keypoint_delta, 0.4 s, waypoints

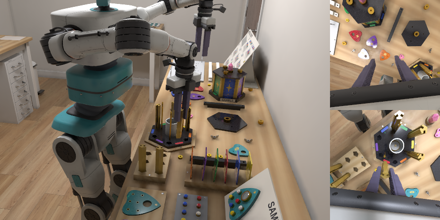R 79 537 987, -2 100 0, 77 1 64, 25. L 188 396 1387, -1 100 0, 38 0 -93, 61. Base. Camera 683, 2 46 89, 100 -4 0

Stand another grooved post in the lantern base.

R532524532514500498492499502 L500500500500500500500500500 B500500500
